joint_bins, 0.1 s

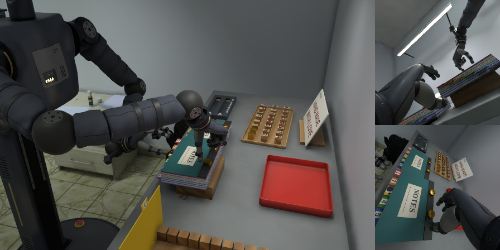R joints 75 19 -77 69 90 -58 -28, 621 3 913, 0 0 -100, 33 94 0, 31, tips 15 14 124, 15 77 125, 6 43 75, -10 40 67, -21 39 60. L joints 24 35 -94 102 -91 -95 113, 438 113 853, 98 2 -21, -21 -1 -98, 60, tips 15 -9 124, 24 -84 125, 7 -85 125, -10 -40 66, -22 -39 59. Torso joints 684. Base. Camera 846 -816 1433, -29 84 -45, 95 32 -2

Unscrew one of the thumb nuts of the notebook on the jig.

127 127 129 125 131 126 120 72 128 130 128 128 128 128 128 128 128 128 128 128 128 128 128 128 128 128 128 128 128 128 160 128 128 128 128 128 128 128 128 128 128 128 128 128 128 128 128 128 128 128
